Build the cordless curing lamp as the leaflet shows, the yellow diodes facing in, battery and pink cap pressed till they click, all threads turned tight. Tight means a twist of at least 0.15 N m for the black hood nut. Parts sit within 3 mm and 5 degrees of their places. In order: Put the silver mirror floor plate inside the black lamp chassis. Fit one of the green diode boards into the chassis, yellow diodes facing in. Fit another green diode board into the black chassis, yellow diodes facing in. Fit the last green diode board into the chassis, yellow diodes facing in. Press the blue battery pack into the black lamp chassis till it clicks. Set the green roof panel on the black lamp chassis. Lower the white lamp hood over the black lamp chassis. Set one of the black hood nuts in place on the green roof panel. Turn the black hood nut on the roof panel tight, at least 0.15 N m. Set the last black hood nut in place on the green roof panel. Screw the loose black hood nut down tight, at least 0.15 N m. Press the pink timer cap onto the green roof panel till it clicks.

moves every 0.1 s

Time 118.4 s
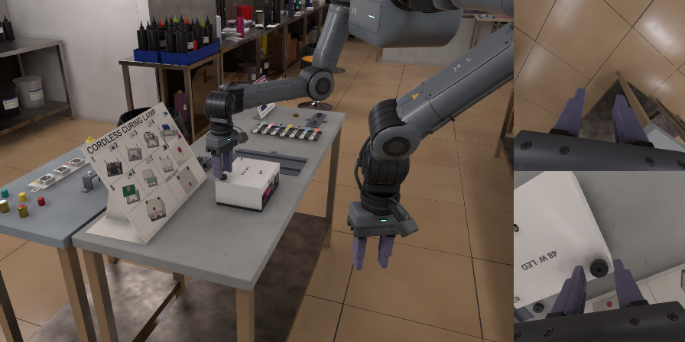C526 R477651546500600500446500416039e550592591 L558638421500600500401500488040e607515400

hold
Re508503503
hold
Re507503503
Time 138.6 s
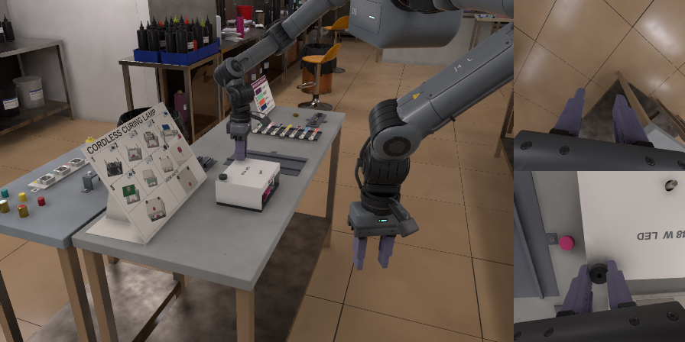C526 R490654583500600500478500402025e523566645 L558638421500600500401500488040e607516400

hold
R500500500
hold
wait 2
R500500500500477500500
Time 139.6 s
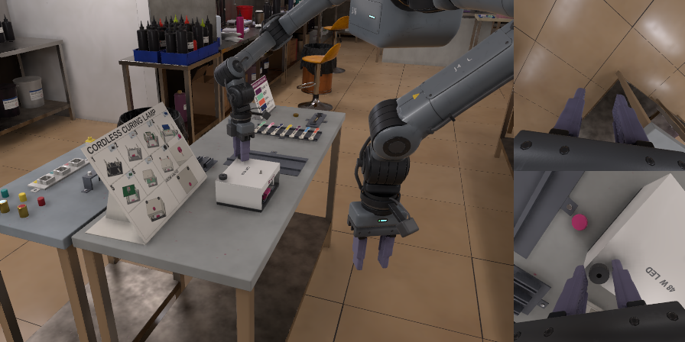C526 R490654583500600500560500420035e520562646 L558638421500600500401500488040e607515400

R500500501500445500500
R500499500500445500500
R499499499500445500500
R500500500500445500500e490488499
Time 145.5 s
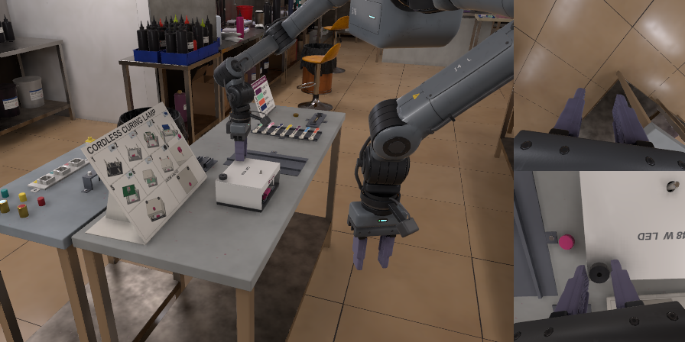C526 R490654583500600500479500402035e523566646 L558638421500600500401500488040e607515400

hold
hold
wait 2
R500500500500476500500
R500500500500453500500
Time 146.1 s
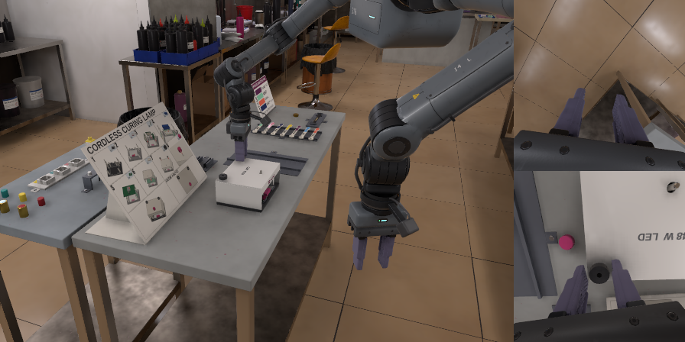C526 R490654583500600500492500400035e523565646 L559638421500600500401500488040e607515400

R500499500500446500500
R500499500500445500500
R500500501500445500500
R500500501500445500500e491488501
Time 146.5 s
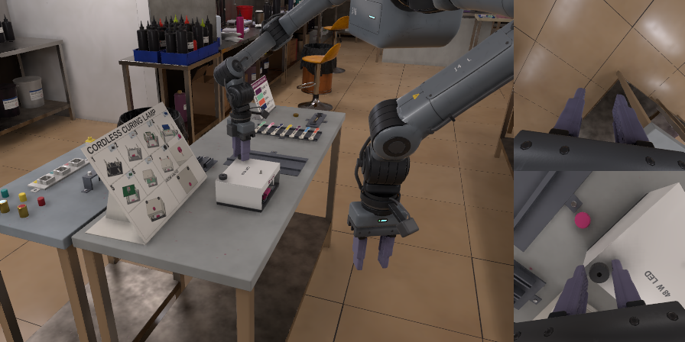C526 R490654583500600500568500427035e519562646 L558638421500600500401500488040e607515400

R500500500500445500500
R500500500500445501500
R501500500500445500500
R500500500500445500500
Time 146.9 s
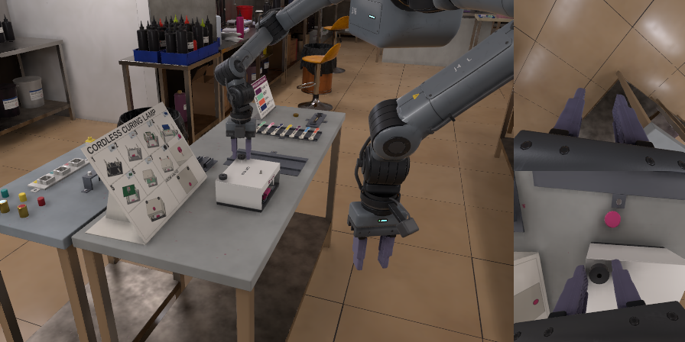C526 R490654583500600500600500502035e516557646 L559638421500600500401500488040e607515400

R499500499500445500500e490488498
R500500500500444500500
R500499500500445500500
R500500500500445500500
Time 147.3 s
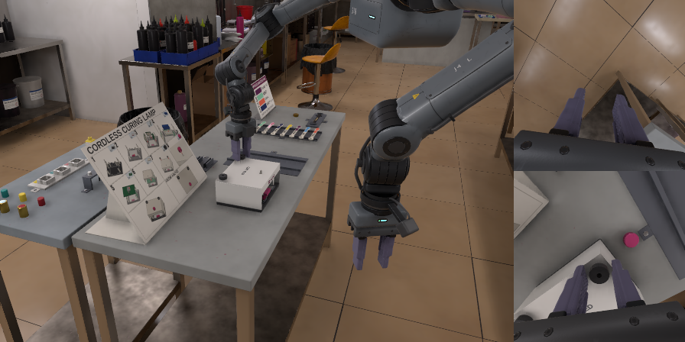C526 R490654583500600500565500576035e512552645 L558638421500600500401500488040e607515400

R500500499500445500500
R500500500500445500500
R500500500500445500500e491487497
R500499500500445500500
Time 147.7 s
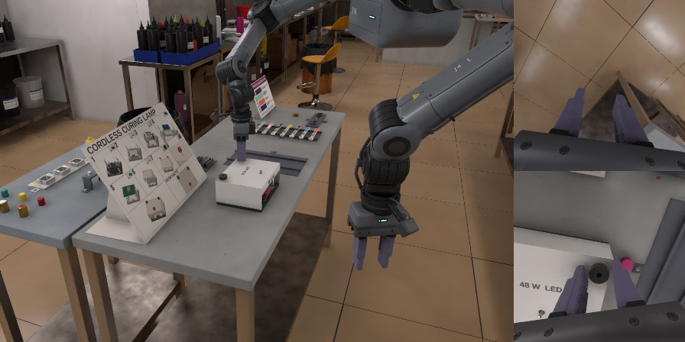C526 R490654583500600500487500599035e509548644 L559638421500600500401500488040e607515400

R500499500500444500500
R500500500500445500500
R500500500500445500500
R500500500500445500500
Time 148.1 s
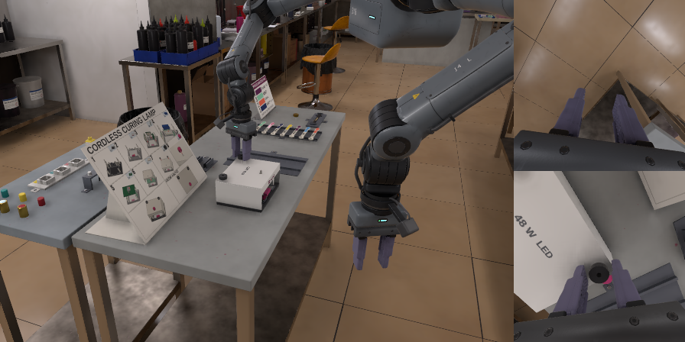C526 R490654583500600500417500555035e505543642 L558638421500600500401500488040e607515400

R500500500500445500500e491485493
R500500500500445500500
R500499500500445499500
R500500500500445499483
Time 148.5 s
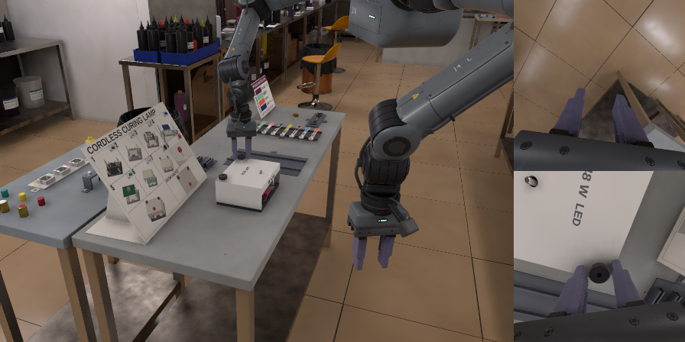C526 R490654583500600500403500475035e501537639 L558638421500600500401500488040e607515400

R500500500500445500500
R500500500500449500500
R500500500500468500500
R500500500500489500500
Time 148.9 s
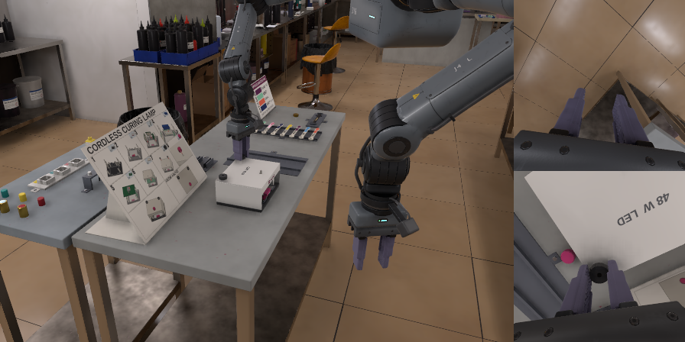C526 R490654583500600500442500419025e499532635 L559638421500600500401500488040e607515400

hold
R500500500500500500492
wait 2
R500500500500525500500
R500500500500550500500
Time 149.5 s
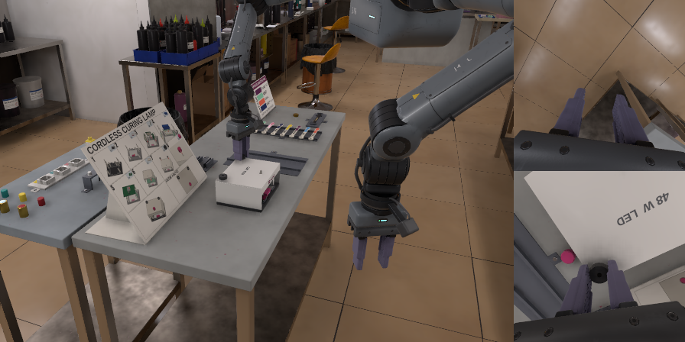C526 R490654583500600500431500427025e499533636 L558638421500600500401500488040e607515400

R500500500500558500500
R500500500500558500500e508513509
R500500500500558500500
R500500500500558500500
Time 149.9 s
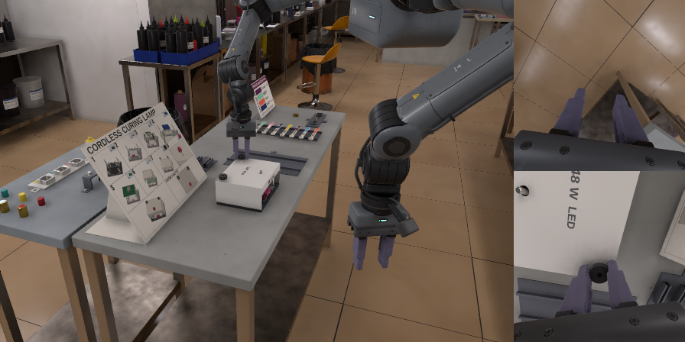C526 R490654583500600500400500496025e503539640 L558638421500600500401500488040e607515400

R500500500500558500500
R500500500500559500500e507511505
R500500500500559500500
R500500500500558500500
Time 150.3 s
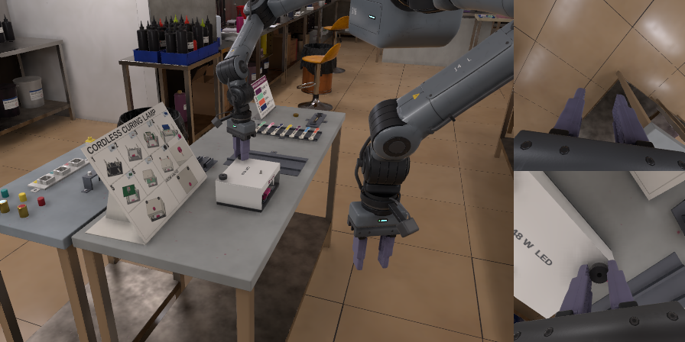C526 R490654583500600500443500582025e507545643 L559638421500600500401500488040e607515400

R500500500500558500500
R500500500500558500500
R500500500500559500500
R500500500500559500500e507509503
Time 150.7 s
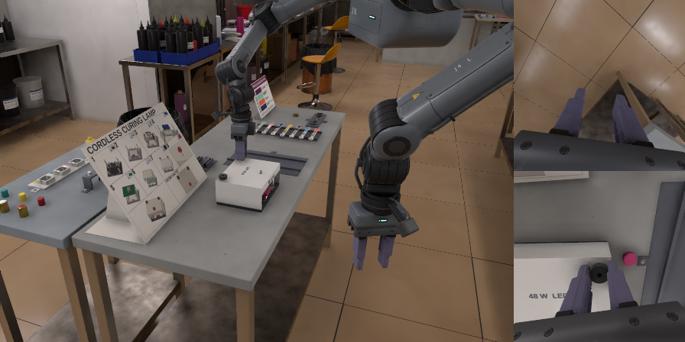C526 R490654583500600500528500596025e511551645 L558638421500600500401500488040e607515400

R500500500500558500500
R500500500500558500500
R500500500500559500500
R500500500500559500500
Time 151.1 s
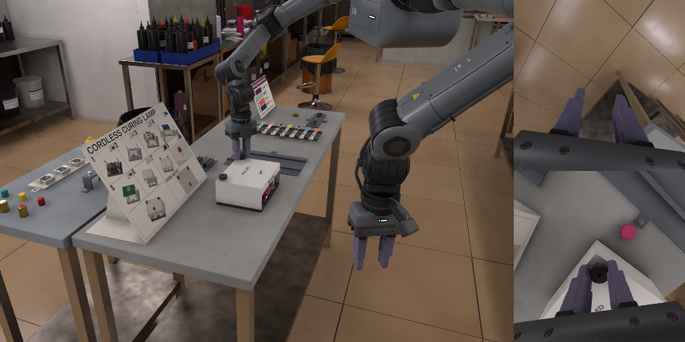C526 R490654583500600500593500538025e514555646 L559638421500600500401500488040e607515400

R500500500500558500500
R500500500500558500500e506508500
R500500500500558500500
R500500500500559500500
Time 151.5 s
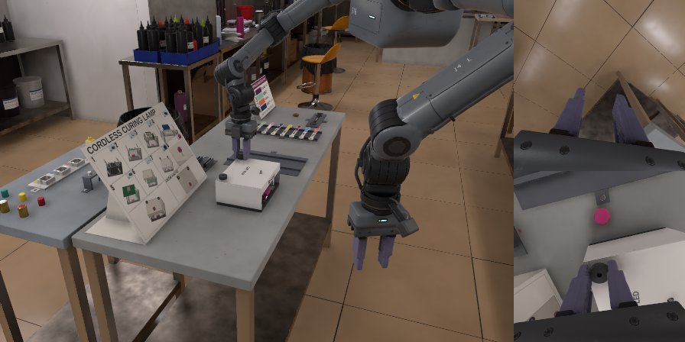C526 R490654583500600500588500452025e518560646 L558638421500600500401500488040e607515400

R500500500500559500500
R500500500500558500500
R500500500500558500500
R500500500500556500510e506507499
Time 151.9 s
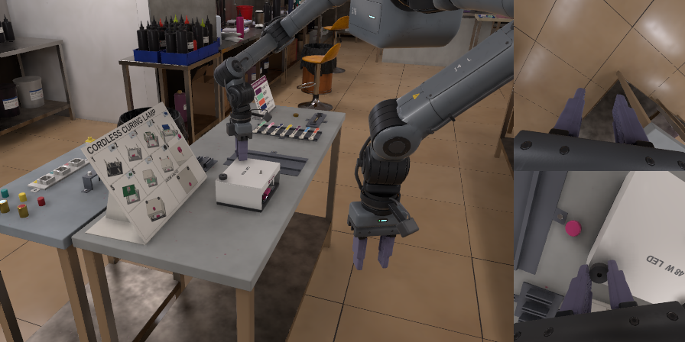C526 R490654583500600500529500404025e522565646 L559638421500600500401500488040e607515400

R500500500500540500500
R500500500500522500500
R500500500500509500500
hold
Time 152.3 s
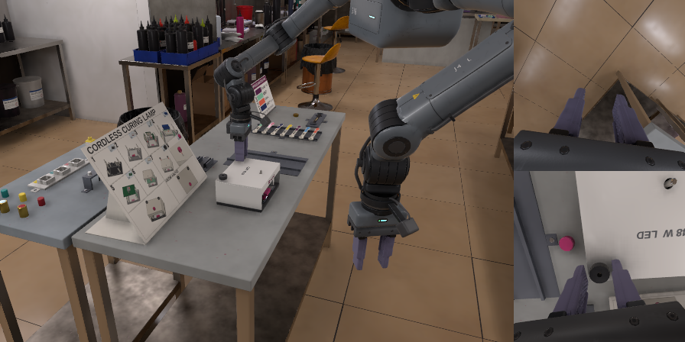C526 R490654583500600500477500403035e523566645 L558638421500600500401500488040e607515400

hold
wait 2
R500499500500476500500
R500499500500453500500
R499500500500445500500
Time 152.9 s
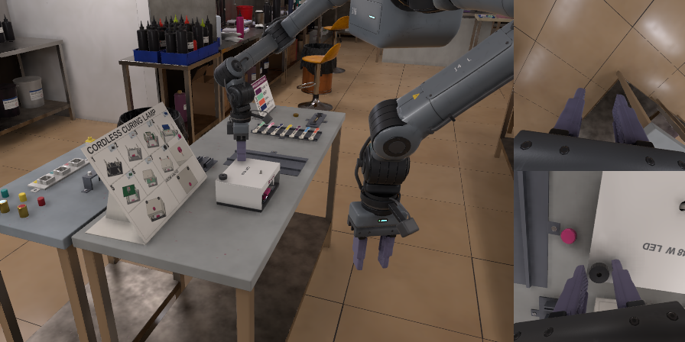C526 R490654583500600500502500400035e522564646 L559638421500600500401500488040e607515400

R500500500500444500500
R500500501500444500500
R500500501500444500500e490488501
R500500500500445500500
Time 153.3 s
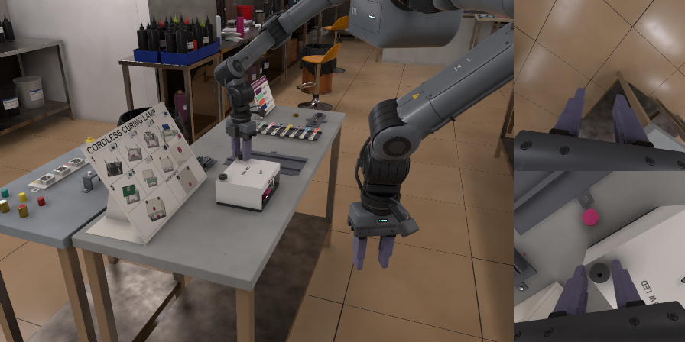C526 R490654583500600500583500444035e518560646 L559638421500600500401500488040e607516400

R500500500500444500500
R501500500500444500500
R500500500500444500500
R499499500500444500500
